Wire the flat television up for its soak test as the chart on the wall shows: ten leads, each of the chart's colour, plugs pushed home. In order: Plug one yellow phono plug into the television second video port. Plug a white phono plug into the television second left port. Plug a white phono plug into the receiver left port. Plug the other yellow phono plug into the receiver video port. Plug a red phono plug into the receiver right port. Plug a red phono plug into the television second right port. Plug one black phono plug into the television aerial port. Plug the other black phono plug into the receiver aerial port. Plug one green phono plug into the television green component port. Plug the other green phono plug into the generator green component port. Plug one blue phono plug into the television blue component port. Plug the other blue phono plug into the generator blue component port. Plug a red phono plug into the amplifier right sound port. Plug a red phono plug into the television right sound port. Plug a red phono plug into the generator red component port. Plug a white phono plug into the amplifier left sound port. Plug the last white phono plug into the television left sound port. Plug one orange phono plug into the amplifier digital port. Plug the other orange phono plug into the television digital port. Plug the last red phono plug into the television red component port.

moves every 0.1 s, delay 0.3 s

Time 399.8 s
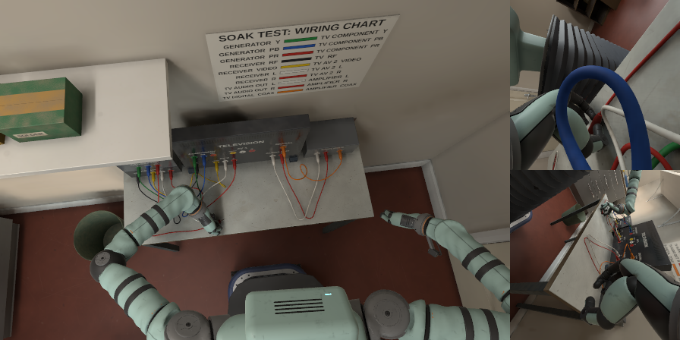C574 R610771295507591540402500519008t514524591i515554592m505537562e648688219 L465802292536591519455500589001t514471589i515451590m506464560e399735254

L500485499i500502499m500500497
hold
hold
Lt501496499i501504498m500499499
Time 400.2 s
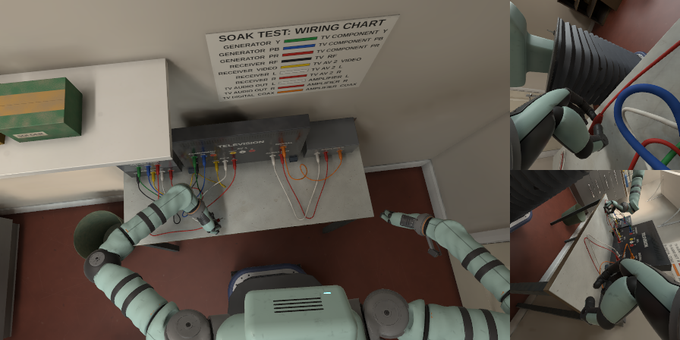C574 R610771295507591540402500519008t514524591i515554592m505537562e647688218 L465795292536591519454499589001t515472590i515452591m506464557e397730254

hold
L500492499
L500480499
L500469500500499500500
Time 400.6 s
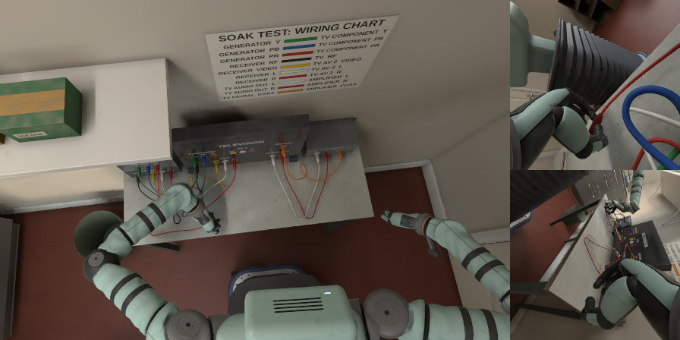C574 R610771295507591540402500519008t514524591i515554592m505537562e647688218 L465794292536591519454500589002t515472590i515451591m506463555e397730254

L500461503500497501500
L501462508501493502500t500495498i501505498m500500499
L502470514502488504500t500494498i501506498
L502478517502484505500t500495498i501505498
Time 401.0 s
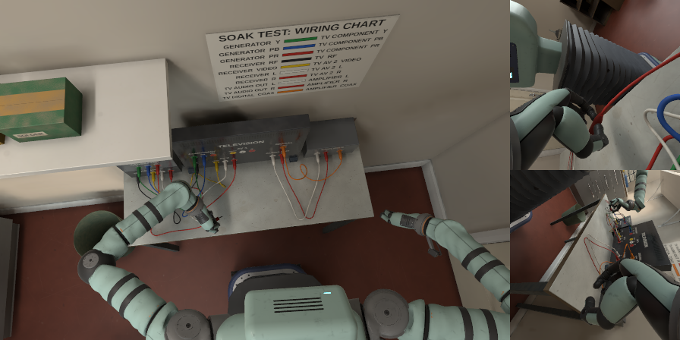C574 R610771295507591540402500519008t514524591i515554592m505537562e647688218 L465784293535592520453499588002t515472590i516451591m506463554e396725254

L501484518502483505500t500497499i500504498
L502490518502483505500e502490504
L502494517502482505500e503490505
L502495516503482505500
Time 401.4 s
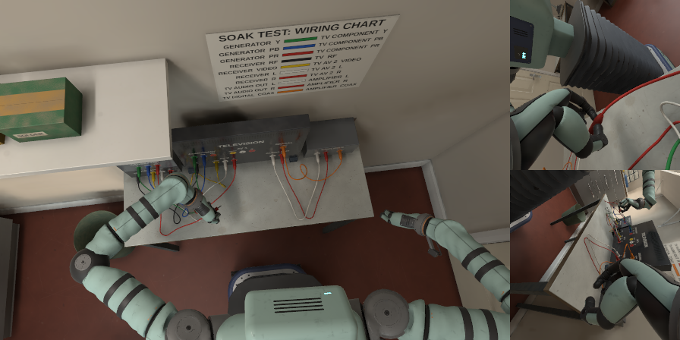C574 R610771295507591540402500519008t514524591i515554592m505537562e647688218 L466772301522593529434492575001t514471590i516452592m506463554e395717254

L502495516503483506500t501495498i501505497
L501493515503483506500t501494498i501506497
L501490515503483505500t501493497i501507496
L502487515503483505500t501494498i501506497m500499499
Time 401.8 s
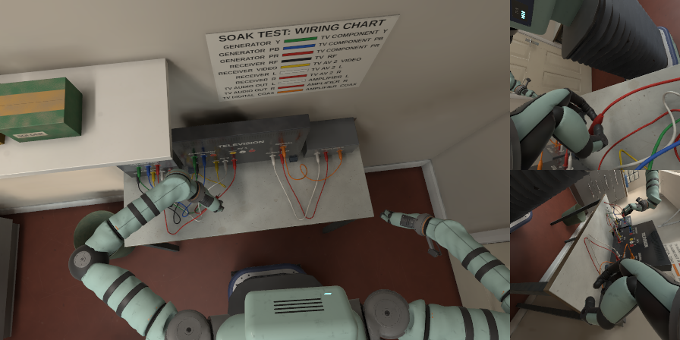C574 R610771295507591540402500519008t514524591i515554592m505537562e648688218 L466770308508593535419485557002t514472590i515452592m506463553e396713256

L502484515503483505500t501497499i501504498
L502484516503483505500t500497499
L502486516502483506500m500500501
L501489517502483506500m500501501
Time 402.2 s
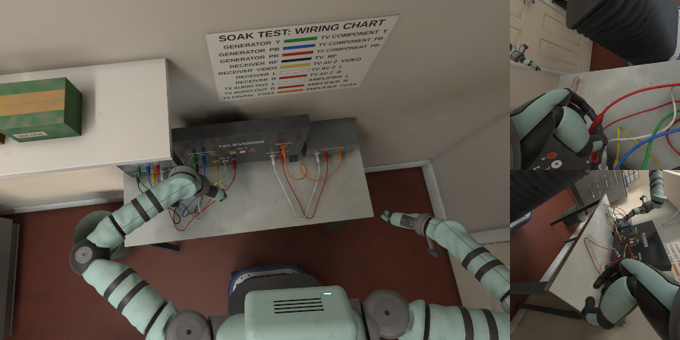C574 R610771295507591540402500519008t514524591i515554592m505537562e648688218 L466766315490592539409476533002t514471590i515452591m506462553e398709259

L501493519503483505500
L500499520503484505500t501496498i501505497
L497506521502487504500t501495498
L495510520501492502500t501494497i501506496m500500499
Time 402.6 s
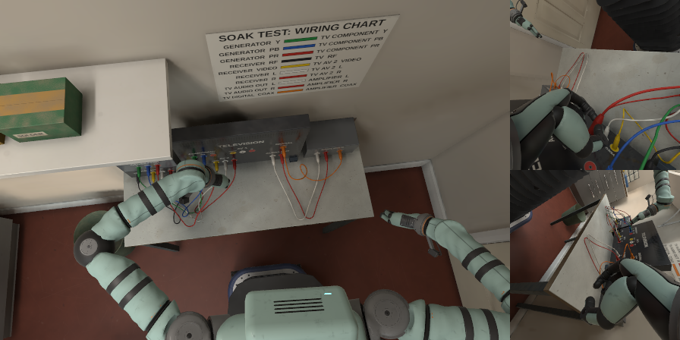C574 R610771295507591540402500519008t514524591i515554592m505537562e648688218 L467761324472589536406467508002t514472591i516452592m506462553e402704264

L494510517501497501500t501493497i501507496
L494507511t501492497i501508496
L497502504t501492496
Lt500493497i501507496
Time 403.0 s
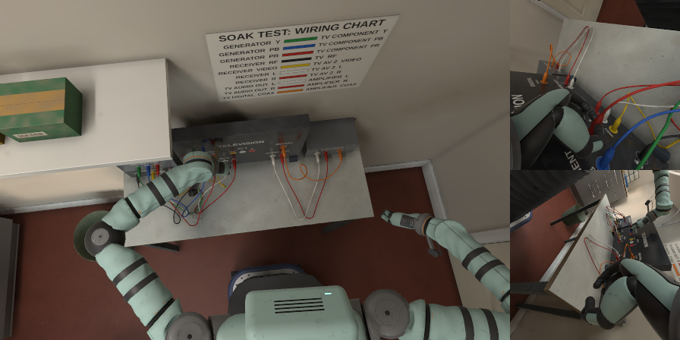C574 R610771295507591540402500519008t514524591i515554592m505537562e647688218 L465764333462587532408463491002t515472590i516452591m506463553e408705269

Lt500496498i501505497
Lt500497499i501504498
Lm500500501
L499500500
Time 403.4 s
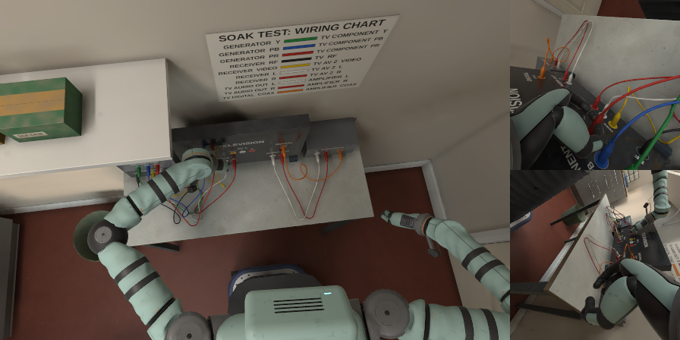C574 R610771295507591540402500519008t514524591i515554592m505537562e647688218 L464765335462586533408462491001t514471590i515452591m506463553e409706270

L499500501
L499500502
L499499503
L499498504
